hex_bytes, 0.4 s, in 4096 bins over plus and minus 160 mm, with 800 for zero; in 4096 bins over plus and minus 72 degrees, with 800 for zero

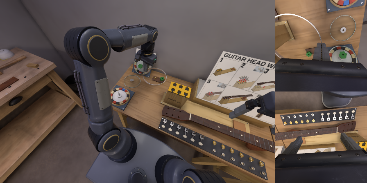R 382 326 103, 0 100 0, -90 0 44, 110. L 53 454 495, 1 100 0, -75 0 66, 2. Base. Camera 649, 0 82 57, 100 0 0

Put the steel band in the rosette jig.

8008067FF800800800000C19B3D873800800800FFF800800800
